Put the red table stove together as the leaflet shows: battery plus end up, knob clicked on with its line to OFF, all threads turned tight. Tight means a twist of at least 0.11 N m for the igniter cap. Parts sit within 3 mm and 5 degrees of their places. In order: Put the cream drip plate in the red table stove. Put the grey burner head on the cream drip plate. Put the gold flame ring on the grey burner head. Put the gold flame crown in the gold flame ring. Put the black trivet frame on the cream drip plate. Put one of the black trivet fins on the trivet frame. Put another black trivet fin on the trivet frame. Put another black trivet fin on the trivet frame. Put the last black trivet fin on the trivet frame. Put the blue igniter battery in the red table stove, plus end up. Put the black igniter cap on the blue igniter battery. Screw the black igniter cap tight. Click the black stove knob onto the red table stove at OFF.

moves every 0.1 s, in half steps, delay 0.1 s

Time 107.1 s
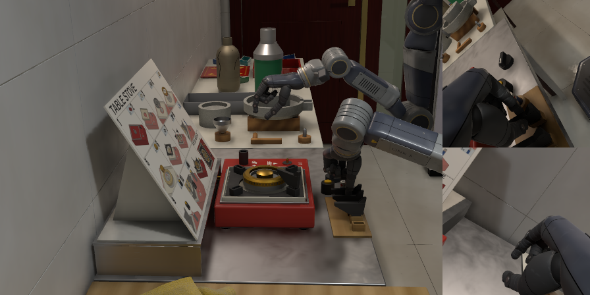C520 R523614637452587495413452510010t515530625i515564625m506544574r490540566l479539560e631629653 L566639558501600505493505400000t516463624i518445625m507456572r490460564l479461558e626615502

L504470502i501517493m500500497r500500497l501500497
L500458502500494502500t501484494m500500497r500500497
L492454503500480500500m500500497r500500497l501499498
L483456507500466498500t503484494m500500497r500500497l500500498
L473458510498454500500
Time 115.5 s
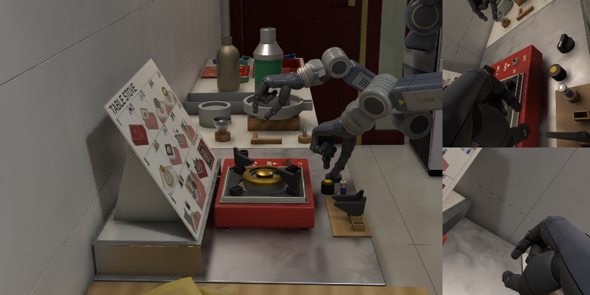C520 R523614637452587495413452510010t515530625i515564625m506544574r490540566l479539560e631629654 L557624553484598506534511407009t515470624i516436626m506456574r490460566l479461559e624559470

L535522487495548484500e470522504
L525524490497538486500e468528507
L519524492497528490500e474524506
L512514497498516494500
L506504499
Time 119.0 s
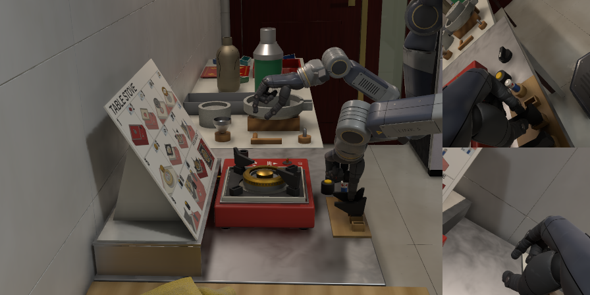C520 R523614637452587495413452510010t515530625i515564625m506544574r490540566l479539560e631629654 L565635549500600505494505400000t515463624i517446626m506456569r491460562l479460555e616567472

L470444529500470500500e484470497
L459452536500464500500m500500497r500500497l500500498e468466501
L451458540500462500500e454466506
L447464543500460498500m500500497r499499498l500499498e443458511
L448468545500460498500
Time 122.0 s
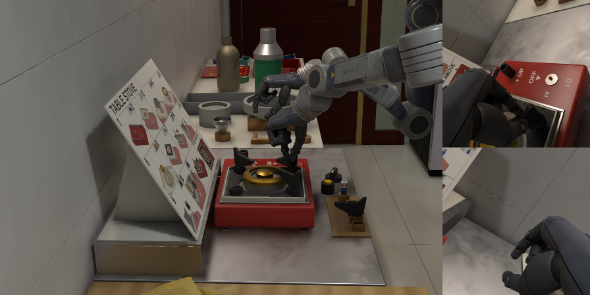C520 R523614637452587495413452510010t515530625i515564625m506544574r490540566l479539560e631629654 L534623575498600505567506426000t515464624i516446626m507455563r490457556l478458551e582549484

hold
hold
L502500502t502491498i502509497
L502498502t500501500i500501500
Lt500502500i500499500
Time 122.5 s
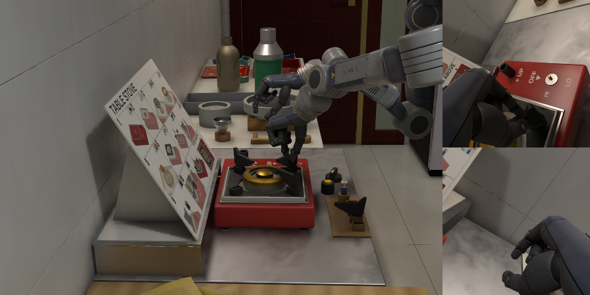C520 R523614637452587495413452510010t515530625i515564625m506544574r490540566l479539560e631629653 L534623575498600505567505426000t515464624i517446626m506455563r490457556l478458551e582549484

Lt500503500i499498500
L502498500t500503500i499496500
Lt501506500i499491499m500500502r500501502l500501501
Lt500504500m500500504r500503503l500502505
L502498502t500501500m500500505r500502506l500501504
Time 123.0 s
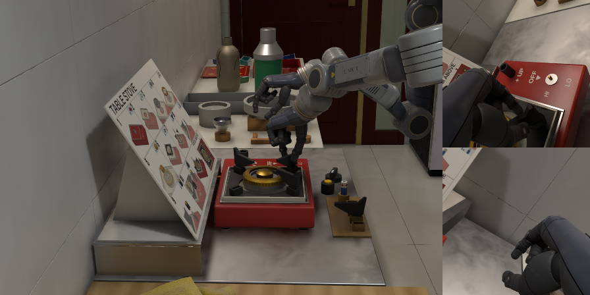C520 R523614637452587495413452510010t515530625i515564625m506544574r490540566l479539560e631629654 L534623575498600505567505426008t515470624i516440625m507455564r490458557l478459551e582548484

L502496502m500501506r500501504l501502504
L502482502m500500504l501501504
L504466500r500500502l501501504
L511454491500508500500i500501500m500500502r500500502
L520454478498518500500r500500502
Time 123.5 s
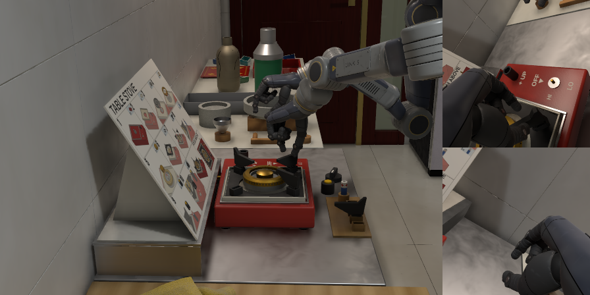C520 R523614637452587495413452510010t515530625i515564625m506544574r490540566l479539560e631629654 L535617574498600505566505425009t515470624i515436625m507456571r490460563l479461559e584544483

L535470461498526500500m500500502r500500502
L548488448500532500500m500500502r500500502
L553504443500536500500r500500502
L553514443500536500500e575552466
L552522445500536502500e570552476
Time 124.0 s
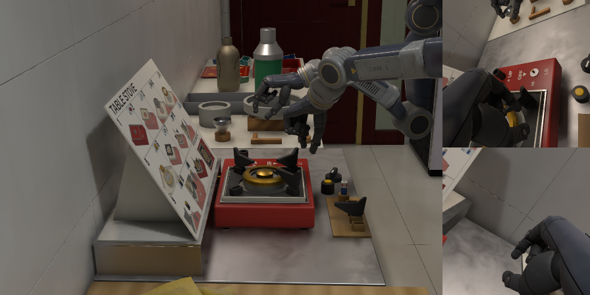C520 R523614637452587495413452510010t515530625i515564625m506544574r490540566l479539560e631629653 L547615560499600505542505409009t515470624i516436625m507456574r490460566l479461559e603550474

L552526445500536502500
L552530445498536500500
L550534448498536500500
L546540450500536500500
L542542454500534500500e532524499
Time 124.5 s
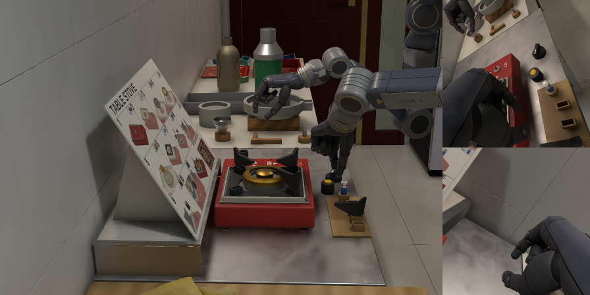C520 R523614637452587495413452510010t515530625i515564625m506544574r490540566l479539560e631629653 L560623546500600506510506401009t515470624i516436625m507456574r490460566l479461559e620562471

L533542465498528500500
L522538478498520500500
L511524489498512500500
hold
hold
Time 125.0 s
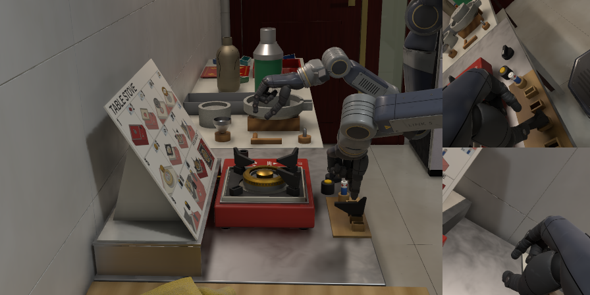C520 R523614637452587495413452510010t515530625i515564625m506544574r490540566l479539560e631629654 L565632540500600505494505400009t515470624i516436625m507456574r490460566l479461559e623566471

hold
hold
L502514502
L502530502500502502500
L502534502
L502528502e494510502
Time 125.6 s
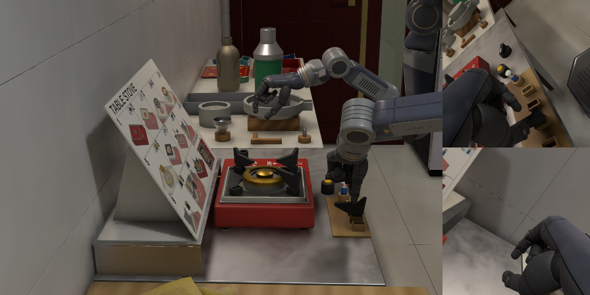C520 R523614637452587495413452510010t515530625i515564625m506544574r490540566l479539560e631629654 L565636540500600505493505400009t515470624i516436625m507456574r490460566l479461559e622569472

L502516502
hold
hold
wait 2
Lt500496500i500503500
hold
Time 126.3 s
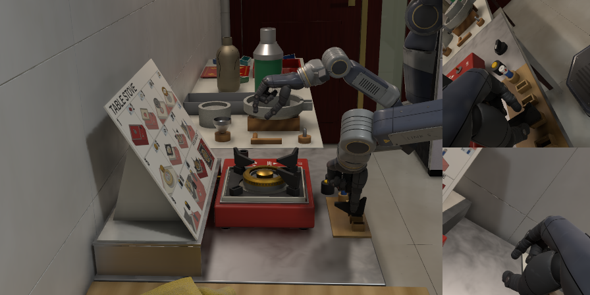C520 R523614637452587495413452510010t515530625i515564625m506544574r490540566l479539560e631629654 L565639540500600505493505400009t515470624i516436625m507456574r490460566l479461559e622569472

Lt500496500i500504500
Lt500496500i500504500
Lt500496500i500504500
Lt500496500i501504500
Lt500496500i501504500
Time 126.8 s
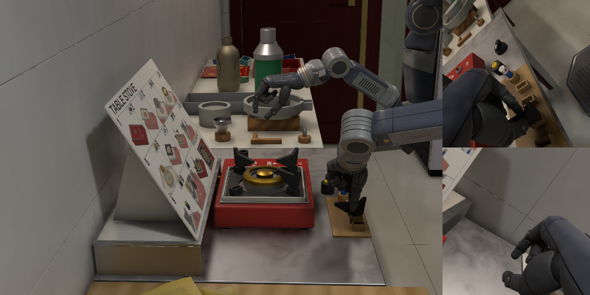C520 R523614637452587495413452510010t515530625i515564625m506544574r490540566l479539560e631629654 L565639540500600505493505400000t515464624i516442625m507456574r490460566l479461559e622569472

Lt500497499i500503499
Lt501491497i501509497m500501498r500500498l500499499
Lt501485494i502515494m500500497r500500497l500500497
Lt502484494i503516494l501500497
L502498502t502484494i503517494m500500497r500500497l501499497
Li503517493m500500497r500500497l501499498
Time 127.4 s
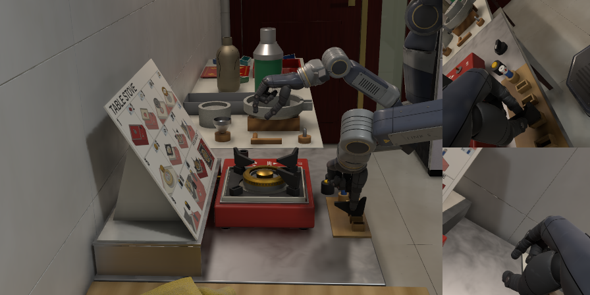C520 R523614637452587495413452510010t515530625i515564625m506544574r490540566l479539560e631629654 L565639540500600505493505400000t515461624i516444625m507456571r490460563l479461557e622569472

Lm500500497l500500498
Li503516493m500500497r500500497l500500498
Rt500495500i500504500 L502496502
Rt500488500i500511500 L502480502t502483494m500500497r499499497l500499498
L502464502500498500500
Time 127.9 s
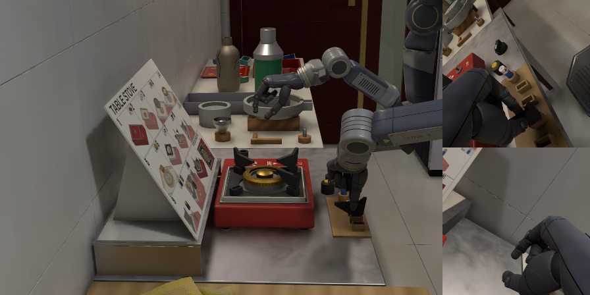C520 R523614637452587495413452510013t515527625i515566625m506544574r490540566l479539560e631629654 L565638540500600505493505400000t515462624i516444625m507456567r491460559l479460553e622569471

L502458502500488498500m500500497l500499498
L500458502500474498500
L498460502500462498500m500499498r500499499l500499499e534468495
L498462502498452498500
L496460502498444498500
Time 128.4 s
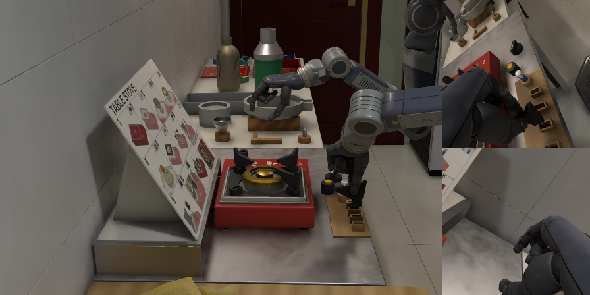C520 R523614637452587495413452510027t515518625i515575625m506544574r490540566l479539560e631629654 L564628540500600505515505401000t515462624i516444625m507455563r490459557l478459551e629561470

L490458503498440498500r500498499e532452501
L486458505500438496500e520432500
L484458505500438496500e508424503
L482462505498440498500e493414509
L480466506498442498500e479408512
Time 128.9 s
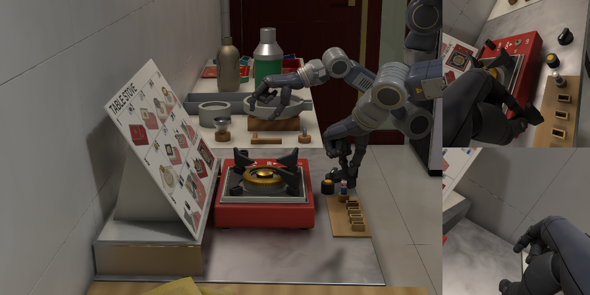C520 R523614637452587495413452510027t515518625i515575625m506544574r490540566l479539560e631629654 L561617540501600503566502425000t515462624i516444625m507455563r490457556l478458551e633543471

L479470508500444498500e473450508
L475474508500444498500e472508496
L470476506498442498500e457530490
L464476505498440500500e435534493
L460478505498436500500e412526499
